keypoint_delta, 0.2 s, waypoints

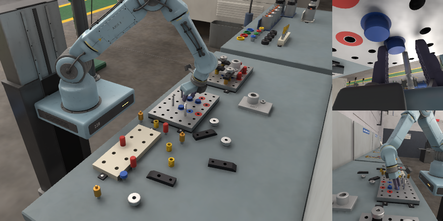R 115 624 1049, -22 94 26, -77 0 -64, 37. Base. Camera 667, 0 56 83, 100 0 0

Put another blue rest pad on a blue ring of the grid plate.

R497472496500500497501500497 B500500500
